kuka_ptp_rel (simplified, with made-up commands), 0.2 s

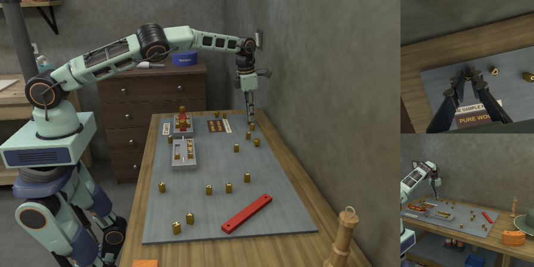R joints 0 66 39 45 -40 71 27, 726 168 50, 14 0 -99, 3 -100 0, 15. Torso joints 416. Base. Camera 460 -929 517, 5 90 -44, 100 -7 -3

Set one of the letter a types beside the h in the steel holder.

PTP_REL {A1 1.52, A2 -2.61, A3 0.69, A4 2.69, A5 0.62, A6 0.30, A7 -1.84}
GRIP(8.9)
